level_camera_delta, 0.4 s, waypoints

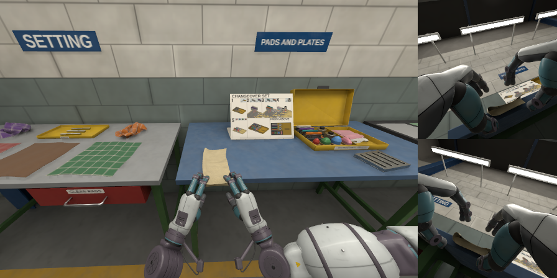R 81 443 402, -37 18 91, -8 -98 16, 68, tips 21 14 153, 30 102 155, 5 102 155. L -21 442 396, 36 17 92, -7 99 -15, 72, tips 21 -12 153, 30 -104 155, 5 -104 154. Base. Camera 1300, 0 48 88, 100 0 0

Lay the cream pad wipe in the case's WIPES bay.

R486508533500500500499t500500500i500499500m500500500 L515507536500500500501t500500500i500500500m500500500 B500500500
